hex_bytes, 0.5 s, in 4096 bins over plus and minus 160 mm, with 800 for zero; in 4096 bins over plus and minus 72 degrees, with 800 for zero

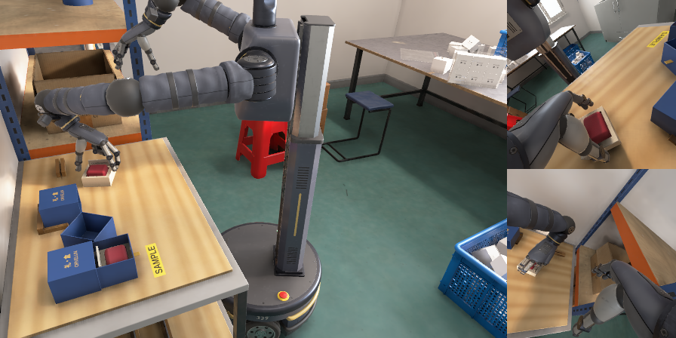R -349 363 1140, 0 100 0, -100 0 1, 96, tips 15 -12 123, 21 106 124, 4 106 125, -13 107 122, -28 104 102. L -449 614 943, 3 98 -18, -99 1 -13, 90, tips 15 7 124, 24 -98 126, 6 -99 126, -10 -41 60, -22 -40 54. Base. Camera 676, 2 54 84, 100 -4 0

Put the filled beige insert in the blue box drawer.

8008008008008008000008008008008008008008008008008008008008008008007668178C77FA6DF7FF0578008008008027E07F180080080080180984280D805834800800800
